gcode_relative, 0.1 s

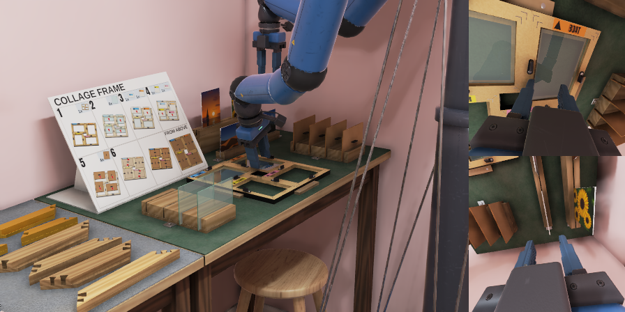R 627 -349 229, 1 0 -100, 100 0 1, 43. L 474 -76 37, 1 -35 -94, 0 -94 35, 44. Base. Camera -549 1426 614, 57 -77 -30, -81 -59 -1

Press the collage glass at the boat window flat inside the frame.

T2 G91 G1 X0.1 Y1.3 Z-0.3
